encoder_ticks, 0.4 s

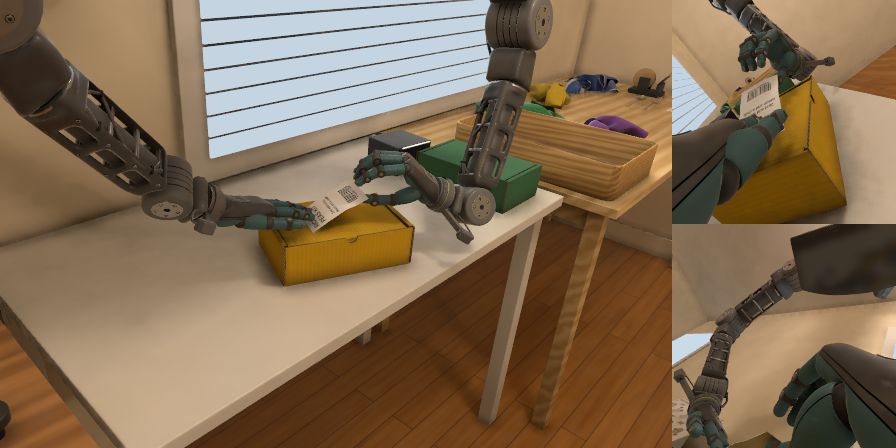R joints -10 31 -86 63 25 89 -35, 76 -50 881, 67 71 -22, 0 30 95, 23, tips 15 28 124, 21 66 126, 4 66 125, -13 67 122. L joints 29 49 -106 92 -31 19 45, 154 110 784, -6 -28 -96, 15 94 -29, 29, tips 55 -104 74, 27 -143 97, 4 -153 102, -18 -145 98. Torso joints 637. Base. Camera -450 680 1271, 56 -69 -46, -77 -64 4
1932,2397,1071,2762,2337,3064,1651,23,15,28,124,21,66,126,4,66,125,-13,67,122,2383,2601,845,3093,1694,2259,2564,29,55,-104,74,27,-143,97,4,-153,102,-18,-145,98,637,0,0,2048

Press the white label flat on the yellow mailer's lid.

1932,2398,1071,2762,2337,3065,1651,24,15,27,125,21,67,125,4,66,125,-13,67,122,2341,2559,875,3027,1706,2275,2534,29,55,-104,74,27,-143,97,4,-153,102,-18,-144,98,637,0,0,2048
